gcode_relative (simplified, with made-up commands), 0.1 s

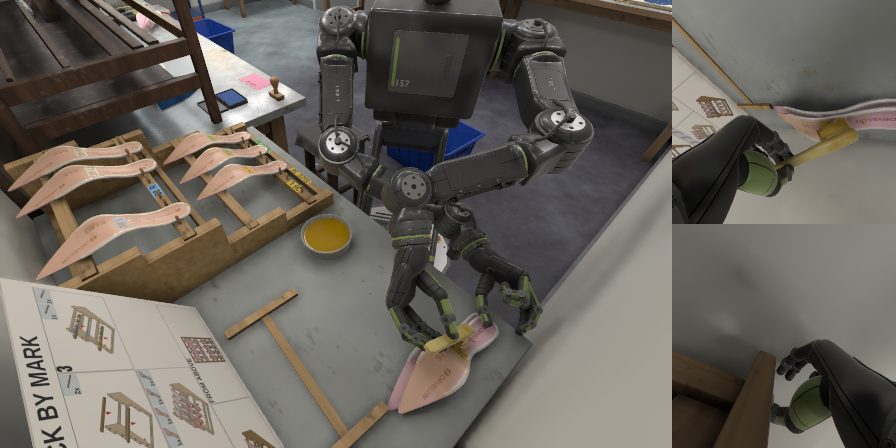R 597 213 819, 98 -2 -21, 3 100 7, 39, tips 14 20 124, 23 74 126, 6 75 125, -10 40 66, -22 39 60. L 689 91 915, 63 75 -19, -46 56 69, 3, tips 14 -41 122, 21 -58 126, 4 -60 125, -14 -61 122, -28 -65 110. Base. Camera 924 -16 1387, -65 -16 -75, -23 97 -1

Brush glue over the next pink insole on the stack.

T1 G91 G1 X0.0 Y0.6 Z-0.1 A0.0 B0.0 C0.0 S40.9
T1 M100 (thumb) -0.9 -0.9 -0.6
T2 G91 G1 X-6.9 Y6.9 Z-3.3 A0.0 B0.0 C0.0 S0.0
